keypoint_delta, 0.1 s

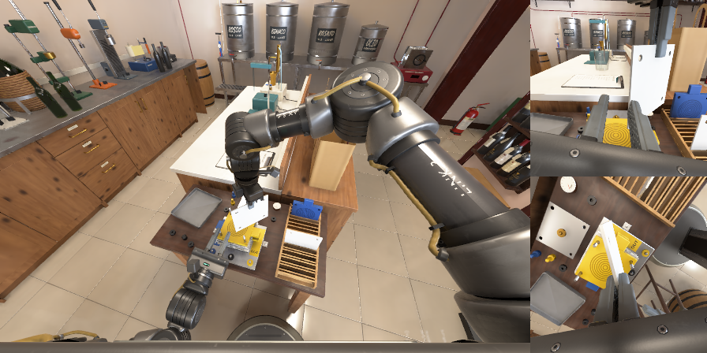R -51 500 353, 0 100 0, 49 0 -87, 3. L -142 560 274, 27 1 96, 94 20 -27, 26. Base. Head 0 46. Camera 1616, 0 72 70, 100 0 0

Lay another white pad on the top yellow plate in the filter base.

R469500509497499492503499508 L499486499499489501497504501 B500500500 E500500
